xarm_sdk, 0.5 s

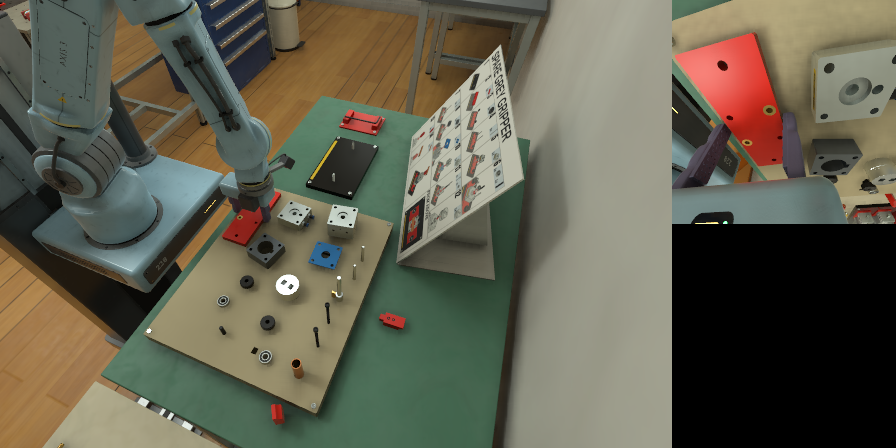R 364 107 15, 1 0 -100, 100 0 1, 64. Base. Camera 712 -303 602, -26 58 -77, 92 38 -2
arm.set_servo_cartesian([364.2, 107.0, 14.9, 179.7, 0.1, 89.8])
arm.set_gripper_position(755)
base.move(0.0, 0.0, 0.0)

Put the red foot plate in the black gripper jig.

arm.set_servo_cartesian([363.9, 107.0, 15.1, 179.6, 0.0, 89.8])
arm.set_gripper_position(283)
base.move(0.0, -0.2, 0.0)
